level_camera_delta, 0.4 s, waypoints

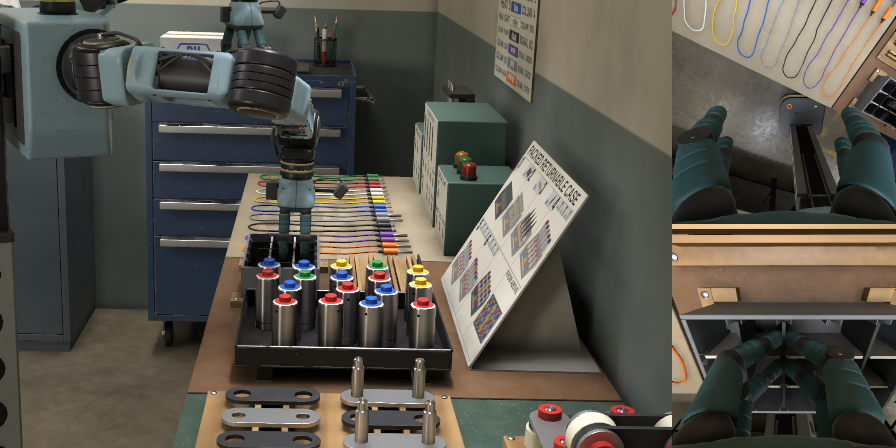R -59 543 1863, -2 100 0, 3 0 -100, 0, tips 19 -7 130, 19 7 130, -19 7 131, -19 -7 131. L -181 266 2236, 0 100 0, 44 0 -90, 112, tips 19 66 131, 19 -66 131, -19 -66 131, -19 66 131. Base. Camera 603, 1 26 97, 100 -3 0

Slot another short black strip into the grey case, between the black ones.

R500502500500500498508t500494500i500506500m500506500r500494500 L500500500500500500500 B500500500
